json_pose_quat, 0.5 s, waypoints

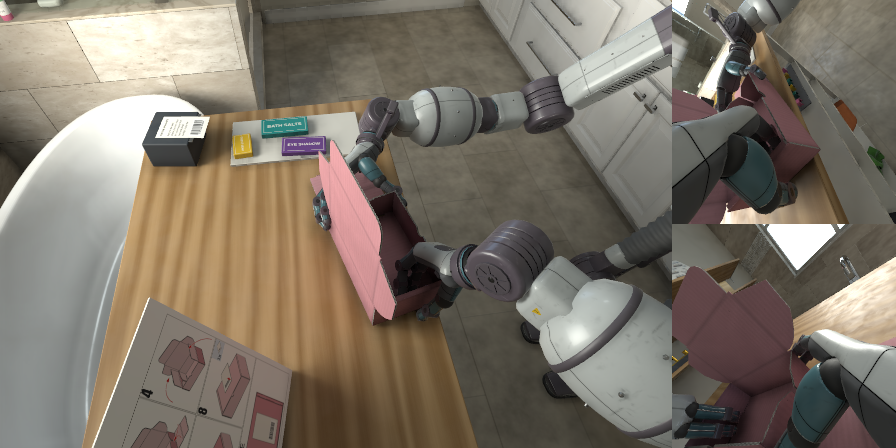R 777 -109 46, -17 94 -28, 98 19 2, 119, tips 21 -23 146, 30 142 144, 6 142 145. L 718 95 31, 32 22 -92, -19 97 17, 33, tips 21 -33 153, 29 -88 154, 6 -84 155. Base. Camera 897 404 723, -7 -59 -81, -99 14 -2
{"right": {"position": [0.777, -0.109, 0.046], "rotation": [0.458, -0.507, -0.620, -0.387], "gripper": 0.119, "thumb": [0.021, -0.023, 0.146], "index": [0.030, 0.142, 0.144], "middle": [0.006, 0.142, 0.145]}, "left": {"position": [0.718, 0.095, 0.031], "rotation": [0.170, -0.082, 0.977, 0.100], "gripper": 0.033, "thumb": [0.021, -0.033, 0.153], "index": [0.029, -0.088, 0.154], "middle": [0.006, -0.084, 0.155]}, "base": [0.000, 0.000, 0.000]}

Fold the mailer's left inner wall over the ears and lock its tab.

{"right": {"position": [0.772, -0.109, 0.045], "rotation": [0.456, -0.514, -0.614, -0.389], "thumb": [0.021, -0.005, 0.151], "index": [0.029, 0.128, 0.149], "middle": [0.006, 0.133, 0.148]}, "left": {"position": [0.724, 0.096, 0.031], "rotation": [0.184, -0.069, 0.976, 0.096], "gripper": 0.040, "thumb": [0.022, -0.033, 0.153], "index": [0.031, -0.103, 0.156], "middle": [0.006, -0.083, 0.155]}}
